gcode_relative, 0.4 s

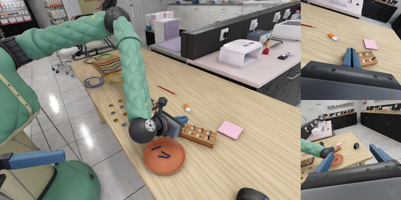R 691 -365 301, 89 40 -22, 43 -90 8, 110. L 897 21 80, 64 66 -39, 72 -70 -1, 4. Camera 865 -446 511, -16 80 -57, 99 13 -10

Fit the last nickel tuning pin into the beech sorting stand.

T1 G91 G1 X-0.1 Y0.0 Z0.0
T2 G91 G1 X3.2 Y3.0 Z-13.7 A1.7 B-1.8 C-1.9 S0.0
